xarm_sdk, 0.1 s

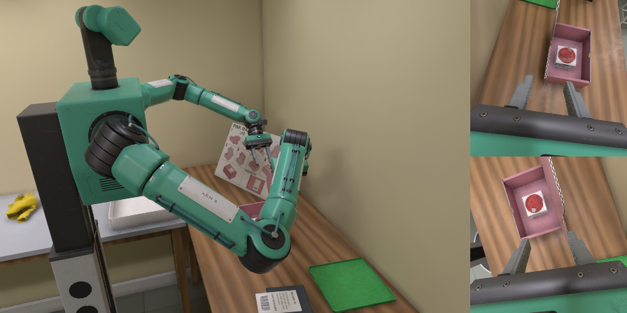R 572 -59 259, 3 43 -90, 99 -16 -4, 60. L 608 254 221, -1 -71 -70, -100 1 0, 50. Base. Camera 145 -1055 807, 23 90 -37, 96 -27 -5
right.set_servo_cartesian([572.1, -58.8, 259.4, -177.5, -25.4, 79.5])
right.set_gripper_position(460)
left.set_servo_cartesian([608.5, 254.3, 220.7, 179.6, -45.2, -90.3])
left.set_gripper_position(388)
base.move(0.0, 0.0, 0.0)

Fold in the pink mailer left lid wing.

right.set_servo_cartesian([603.9, -57.9, 271.2, -179.6, -27.6, 88.6])
left.set_servo_cartesian([608.9, 254.6, 220.2, 179.6, -45.3, -90.3])
base.move(0.1, 0.0, 0.0)
